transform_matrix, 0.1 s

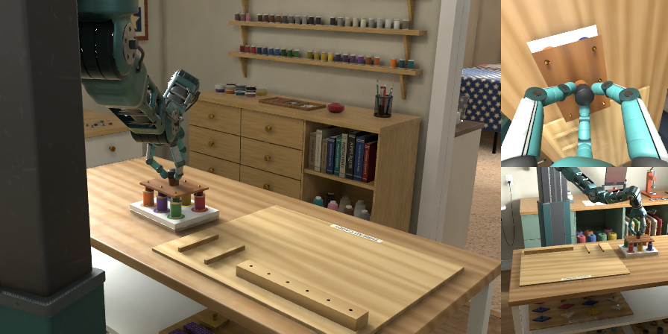R 629 210 966, 21 -8 -97, 42 -89 16, 28, tips 0 -24 152, 18 11 151, -19 11 151. Base. Camera -633 -582 1404, 88 39 -27, 42 -91 2
matrix: 0.882 0.420 0.215 0.629 0.444 -0.893 -0.077 0.210 0.159 0.163 -0.974 0.966; gripper: 0.028; thumb: 0.000 -0.024 0.152; index: 0.018 0.011 0.151; middle: -0.019 0.011 0.151
base: 0.000 0.000 0.000

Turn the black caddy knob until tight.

matrix: 0.987 -0.057 0.152 0.630 -0.031 -0.985 -0.170 0.211 0.159 0.163 -0.974 0.966; gripper: 0.013; thumb: 0.000 -0.017 0.149; index: 0.011 0.006 0.148; middle: -0.011 0.007 0.147
